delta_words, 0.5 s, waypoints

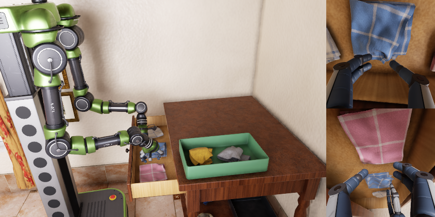R -108 839 1106, -3 93 37, -100 0 -8, 56, tips 0 -37 145, 12 36 146, -12 36 147. L -160 869 1291, 4 100 7, -1 7 -100, 39, tips 0 29 145, 12 -28 147, -12 -28 147. Base. Camera 1542, -2 43 90, 100 5 0

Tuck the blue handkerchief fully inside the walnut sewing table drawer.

R left 1 down 1 tipaway 0 open 1t500500500i500501500m500501500 L left 2 down 4 near 8 tipnear 1 ccw 1 close 20t500491498i500507498m500507498 B501500500
